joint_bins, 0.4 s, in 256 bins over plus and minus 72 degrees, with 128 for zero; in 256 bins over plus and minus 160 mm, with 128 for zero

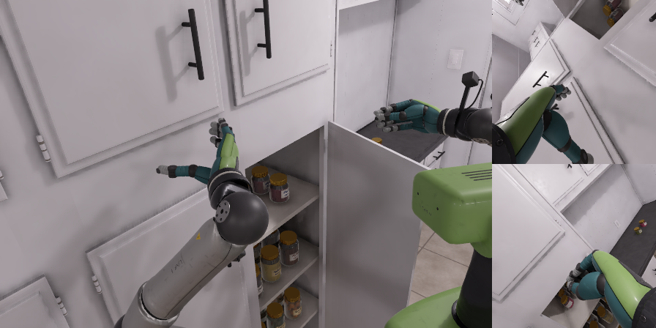R joints 115 62 -73 120 65 -52 134, 519 -135 401, 44 88 -15, 90 -45 1, 0, tips 15 41 124, 21 51 126, 4 49 125, -12 51 122, -27 53 109. L joints 87 54 -11 133 48 -101 -55, 404 350 461, 77 63 14, -63 78 -2, 96, tips 16 23 117, 21 -117 117, 4 -118 119, -12 -118 115, -28 -115 94. Camera -210 387 742, 86 -20 -47, -27 -96 -9

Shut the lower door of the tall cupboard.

112 156 132 121 193 152 53 1 128 128 128 128 128 128 128 128 128 128 128 128 128 128 128 128 128 128 128 128 128 128 255 128 128 128 128 128 128 128 128 128 128 128 128 128 128 128
